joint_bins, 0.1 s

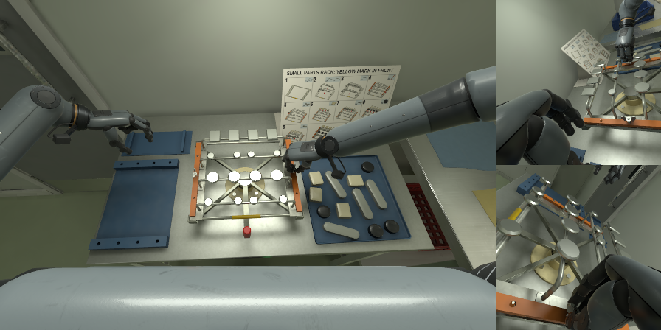R joints 89 59 -129 111 123 0 -44, 472 -155 115, 1 0 -100, 33 94 0, 6, tips 16 33 124, 24 54 125, 6 55 124, -13 42 59. L joints 3 65 -7 105 101 -64 -36, 493 322 231, -12 -23 -97, -64 76 -10, 50, tips 16 -13 124, 27 -80 125, 6 -80 125, -13 -40 67. Torso joints 869. Base. Head 0 60. Camera 117 1 753, 50 0 -87, 0 -100 0

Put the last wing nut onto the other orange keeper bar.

131 124 124 128 130 132 129 0 128 128 128 128 128 128 128 128 128 128 128 128 128 128 128 128 128 128 128 133 128 128 128 128 128 128 128 128 128 128 128 128 128 128 128 128 128 128
